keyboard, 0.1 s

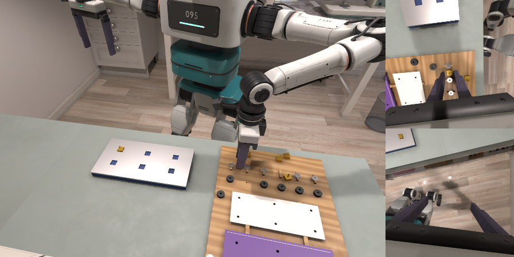R -364 357 862, 0 100 0, -86 0 51, 128. L 146 540 451, 0 100 0, 15 0 99, 28. Base. Camera 587, 0 67 74, 100 0 0

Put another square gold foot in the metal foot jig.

L> f6
